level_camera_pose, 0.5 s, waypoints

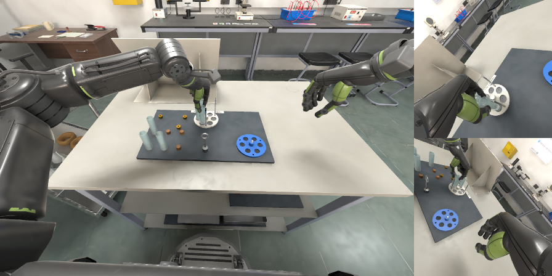R 294 245 325, 0 100 0, -47 0 88, 16, tips 15 31 124, 22 62 125, 4 62 125, -13 62 121, -28 65 109. L -20 325 449, 0 100 0, -46 0 -89, 9, tips 15 -30 124, 16 -63 125, 7 -45 62, -10 -43 56, -22 -42 50. Base. Head 2 48. Camera 1274, 0 74 67, 100 0 0
R573561331500600500453500588016t500500500i500500500m500500500r500500500l500500500 L495581362500600500454500411009t500500500i500500500m500500500r500500500l500500500 B500500500 E500500

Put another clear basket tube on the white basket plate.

R573561331500600501453500588017t500499500 L495582362500600500454500411000t502489497i501510497l501501501 B500501500
